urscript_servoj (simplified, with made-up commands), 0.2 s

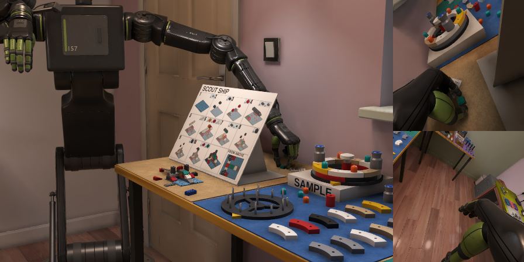R joints 75 44 -58 117 -125 98 -120, 492 -165 352, 0 0 -100, 100 0 0, 96, tips 15 -12 123, 21 106 124, 4 106 125, -13 107 122, -28 104 102. L joints 53 67 -94 53 86 -14 28, 465 628 15, 2 -4 -100, -87 -49 0, 11, tips 15 -28 124, 15 -64 125, 6 -43 75, -10 -40 66, -22 -39 59. Torso joints 475. Base. Camera 1998 -6 416, -96 21 -17, 22 98 -1
right: servoj([1.3157, 0.7599, -1.0122, 2.0358, -2.1783, 1.7105, -2.0920])
right: rq_move(0)
right: set_thumb([0.015, -0.012, 0.123])
right: set_index([0.021, 0.106, 0.124])
right: set_middle([0.004, 0.106, 0.125])
right: set_ring([-0.013, 0.107, 0.122])
right: set_little([-0.028, 0.104, 0.102])
left: servoj([0.9183, 1.1729, -1.6486, 0.9207, 1.4978, -0.2502, 0.4803])
left: rq_move(226)
left: set_thumb([0.015, -0.028, 0.124])
left: set_index([0.015, -0.064, 0.125])
left: set_middle([0.006, -0.043, 0.075])
left: set_ring([-0.010, -0.040, 0.066])
left: set_little([-0.022, -0.039, 0.059])
set_torso([0.475])
set_base([0.000, 0.000, 0.0000])

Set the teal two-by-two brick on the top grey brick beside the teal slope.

left: servoj([0.9252, 1.1797, -1.6578, 0.9408, 1.4519, -0.2534, 0.5285])
left: rq_move(220)
left: set_thumb([0.015, -0.027, 0.125])
left: set_index([0.014, -0.067, 0.126])
left: set_middle([0.006, -0.044, 0.074])
left: set_ring([-0.010, -0.040, 0.065])
set_base([0.000, 0.000, -0.0002])
